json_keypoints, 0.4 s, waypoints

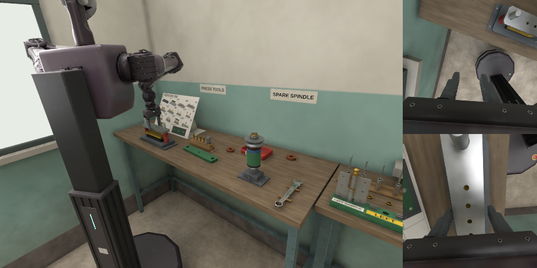R 490 10 116, 0 -1 -100, -87 49 0, 66. L 440 272 316, 0 0 -100, -27 -96 0, 38. Base. Camera -684 -657 561, 89 26 -37, 25 -97 -8
{"right": {"points": [490.5, 10.9, 236.4, 527.7, -11.4, 116.5, 452.9, 30.8, 116.2]}, "left": {"points": [439.8, 273.0, 435.8, 432.0, 244.3, 316.0, 447.6, 300.6, 315.7]}, "base": [0.0, 0.0, 0.000]}

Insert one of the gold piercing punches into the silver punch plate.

{"right": {"points": [488.7, -3.1, 292.3, 525.8, -25.7, 172.5, 450.9, 16.5, 172.2]}, "left": {"points": [441.2, 273.1, 435.5, 433.4, 244.4, 315.6, 449.0, 300.7, 315.4]}}
